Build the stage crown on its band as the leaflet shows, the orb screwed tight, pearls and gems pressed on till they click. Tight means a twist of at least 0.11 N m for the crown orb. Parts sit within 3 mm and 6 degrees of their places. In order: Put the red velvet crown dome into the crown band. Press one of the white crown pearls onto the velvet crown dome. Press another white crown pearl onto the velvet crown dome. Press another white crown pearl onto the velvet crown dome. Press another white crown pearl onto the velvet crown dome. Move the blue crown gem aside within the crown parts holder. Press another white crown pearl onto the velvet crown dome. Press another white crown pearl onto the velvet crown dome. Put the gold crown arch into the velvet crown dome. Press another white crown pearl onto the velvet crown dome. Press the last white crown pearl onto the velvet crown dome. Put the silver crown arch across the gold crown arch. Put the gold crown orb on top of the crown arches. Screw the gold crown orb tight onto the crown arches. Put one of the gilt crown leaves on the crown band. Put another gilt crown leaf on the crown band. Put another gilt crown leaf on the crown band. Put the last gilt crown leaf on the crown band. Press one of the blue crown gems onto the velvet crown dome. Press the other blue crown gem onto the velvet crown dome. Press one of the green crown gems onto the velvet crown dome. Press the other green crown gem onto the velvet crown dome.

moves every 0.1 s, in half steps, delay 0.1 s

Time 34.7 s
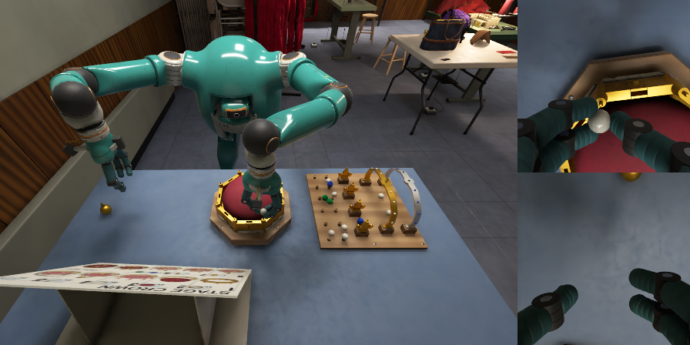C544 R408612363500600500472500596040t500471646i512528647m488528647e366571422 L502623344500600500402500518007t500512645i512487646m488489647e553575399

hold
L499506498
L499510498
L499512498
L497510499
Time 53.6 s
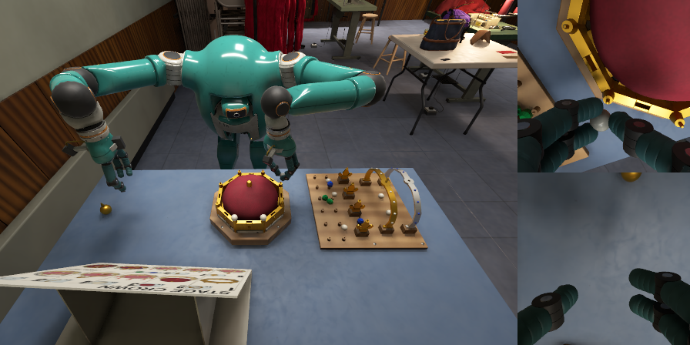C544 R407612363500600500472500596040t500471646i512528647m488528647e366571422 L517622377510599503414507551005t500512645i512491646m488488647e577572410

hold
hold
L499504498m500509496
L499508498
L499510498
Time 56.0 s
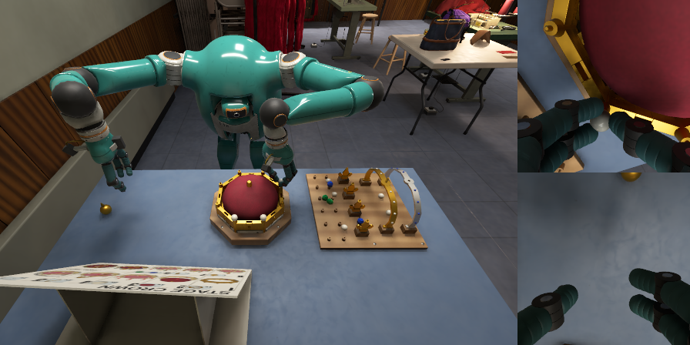C544 R408612363500600500472500596040t500471646i512528647m488528647e366571422 L516628377510599503414507551005t500512645i512492646m488488646e577575409

Lt500502500i500498500m500498500
Lt500503500i500497500m500497500
Lt500503499i500496500m500496500
Lt500506500i500491500m500494500
Lt500504500m500494500
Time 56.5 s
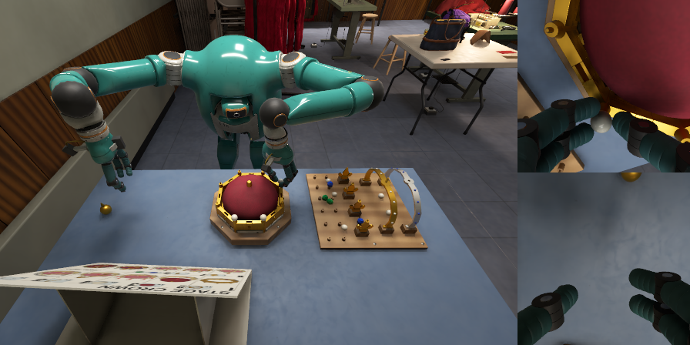C544 R408612363500600500472500596040t500471646i512528647m488528647e366571422 L516628376510599503414507550013t500516645i512488646m488484646e577575409

Lt500503500m500497500
hold
hold
L500492500
L502478499
L508474503500498500500m500501500
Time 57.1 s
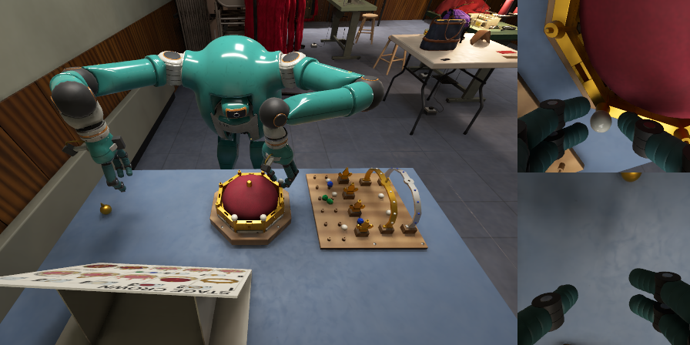C544 R408612363500600500472500596040t500471646i512528647m488528647e366571422 L516628376510599503414507551022t500520645i512481646m488480646e577575409

L519480509497494499500
L536492516497486499500
L556502525497478499500
L573514532496472500500
L586522537495468498500
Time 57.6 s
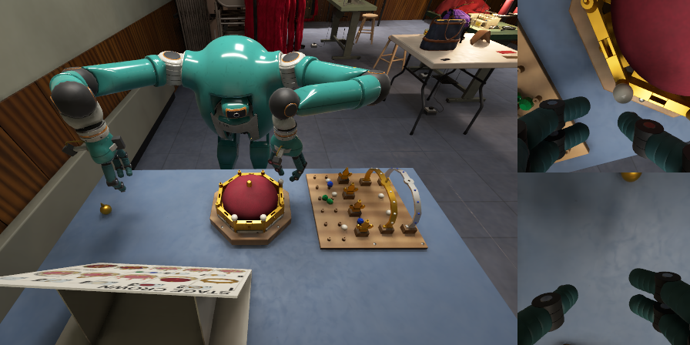C544 R407612362500600500472500596040t500471646i512528647m488528647e366571422 L523624380510599502409508541021t500520645i512481646m488481646e583573414

L594528540495466498500
L595530542494464501500
L588530538494466501500
L577530532496470500500
L561528527497476499500
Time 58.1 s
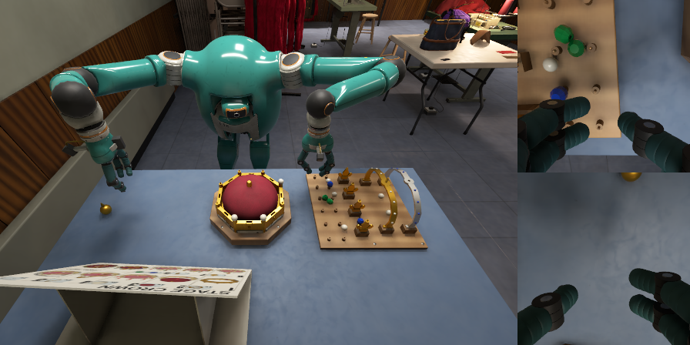C544 R408612363500600500472500596040t500471646i512528647m488528647e366571422 L548631390509600499401509510021t500520645i512481646m488481646e602570436

L547526520497484499500
L533522513499488498500
L519518509
L508512503500498500500
L503506501
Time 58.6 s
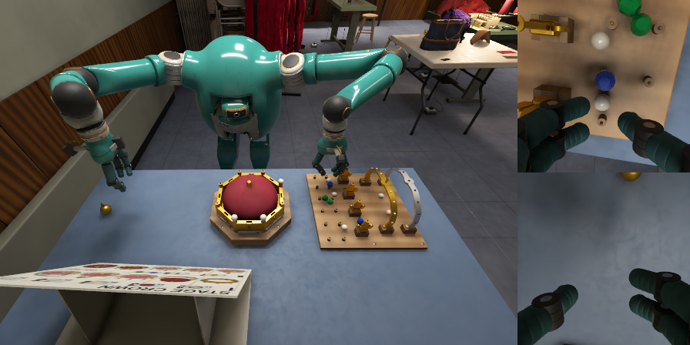C544 R408612363500600500472500596040t500471646i512528647m488528647e366571422 L560638395510599499401510495021t500520645i512481646m488481646e607567447

hold
hold
L500512500
L498526501
L498532501
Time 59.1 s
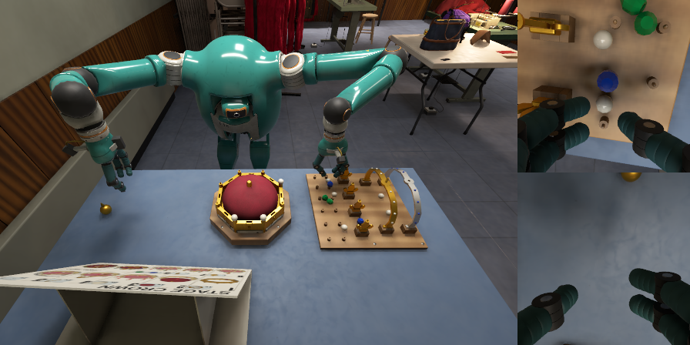C544 R407612363500600500472500596040t500471646i512528647m488528647e366571422 L560640395510599499401510495021t500520645i512481646m488481646e607568447

L501532502
L503528501
L502520499
L500510500
L500504500
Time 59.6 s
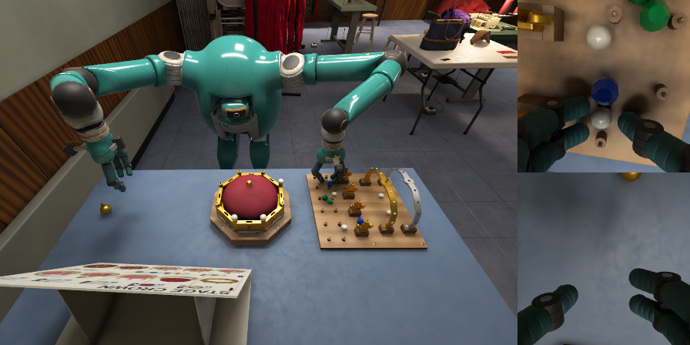C544 R408612363500600500472500596040t500471646i512528647m488528647e366571422 L560647395510599499401510495021t500520645i512481646m488481646e607570446

hold
Lt500497501i500504500m500504500
Li500505500m500505500
Lt500496500
Lt500495500i500505500m500505500
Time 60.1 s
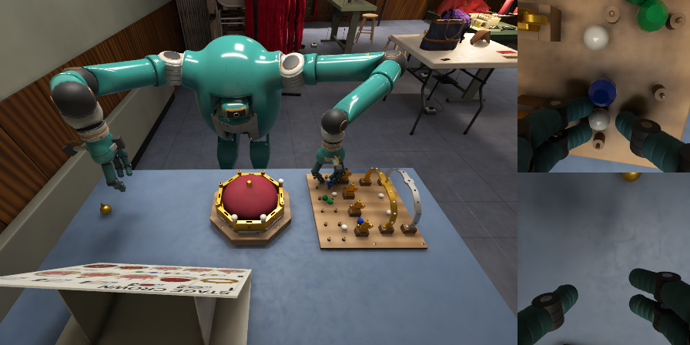C544 R407612363500600500472500596040t500471646i512528647m488528647e366571422 L560647395509600499401509495016t500517646i512484646m488485646e607570446

Lt500495500i500505500m500505500
Lt500495500i500505500m500505500
Lt500499500i500501500m500501500
Lt500495497i500503498m500503498
Lt500491496i500506497m500506497
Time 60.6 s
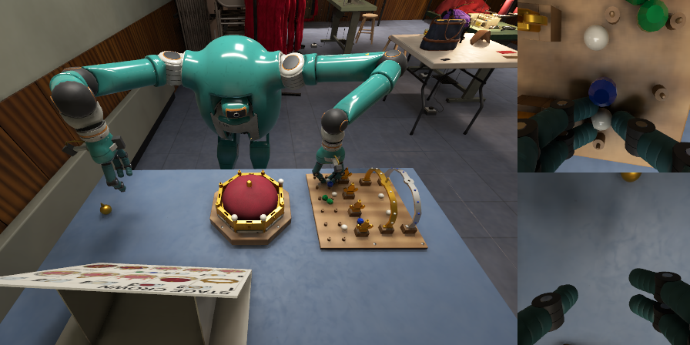C544 R407612363500600500472500596040t500471646i512528647m488528647e366571422 L560647395510600499401509495010t500515646i512488647m488487647e607570446

Lt500489495i500508496m500508496
Lm500508497
Lm500508497
hold
Li500507498
hold
L500498500
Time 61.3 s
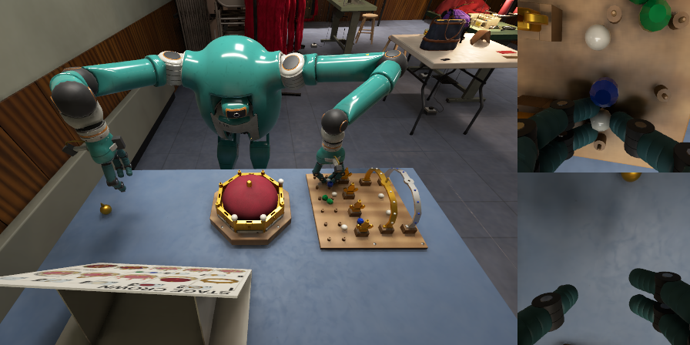C544 R408612363500600500472500596040t500471646i512528647m488528647e366571422 L560648395510600499401510495007t500513645i512489646m488488646e607570446

L498484501
L496466500
L493450499
L491444495502498499500
L476450482502492499500e488494475
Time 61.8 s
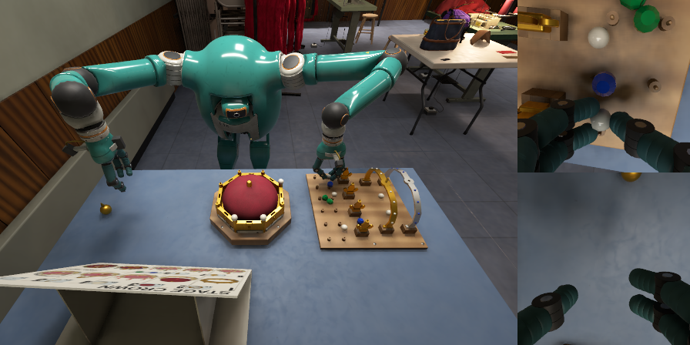C544 R408612363500600500472500596040t500471646i512528647m488528647e366571422 L559641395510599499401510495007t500513645i512489646m488488646e607569447

L461462468500488500500e481506454
L443466449500482500500e467514429
L429466434502474499500
L421466425500472500500
L416470424500470500500
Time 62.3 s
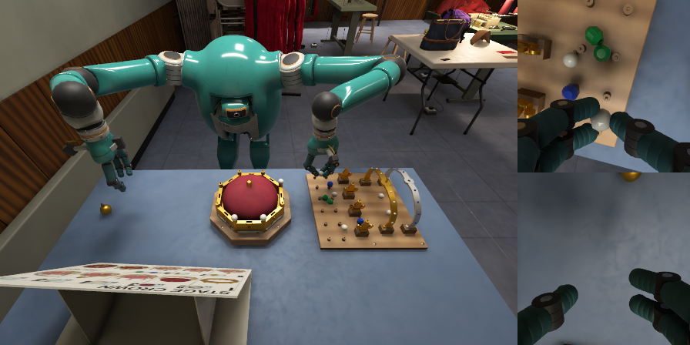C544 R408612363500600500472500596040t500471646i512528647m488528647e366571422 L547629385510599501402510481007t500513645i512489646m488488646e599570432

L416470424500470500500
L416472424500472500500
L426478431499474498500
L437484441499478498500
L450492455499482498500
